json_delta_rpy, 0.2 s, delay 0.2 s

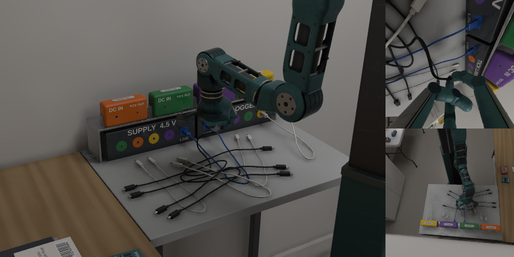R 396 -118 922, 21 -61 -76, 25 -72 65, 21, tips 0 30 106, 12 7 153, -11 7 153. Base. Camera -411 1004 1563, 57 -70 -43, -77 -63 0

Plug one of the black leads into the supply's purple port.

{"arm": {"position": {"x": 21.8, "y": 21.0, "z": -0.6}, "rotation": {"roll": -0.2, "pitch": -0.1, "yaw": 11.4}, "grip": 0.04}}
